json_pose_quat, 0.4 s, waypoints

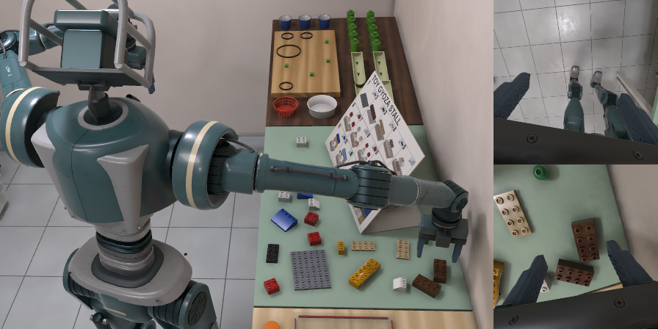R 334 -683 68, 0 1 -100, 14 -99 -1, 76. L 428 213 353, 0 0 -100, 0 -100 0, 110. Base. Camera -740 -668 1257, 69 32 -65, 37 -93 -6
{"right": {"position": [0.334, -0.683, 0.068], "rotation": [0.003, -0.997, -0.073, -0.001], "gripper": 0.076}, "left": {"position": [0.428, 0.213, 0.353], "rotation": [0.001, 1.000, 0.000, 0.000], "gripper": 0.110}, "base": [0.000, 0.000, 0.000]}

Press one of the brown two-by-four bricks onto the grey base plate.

{"right": {"position": [0.330, -0.684, 0.065]}, "left": {"position": [0.429, 0.213, 0.353]}}
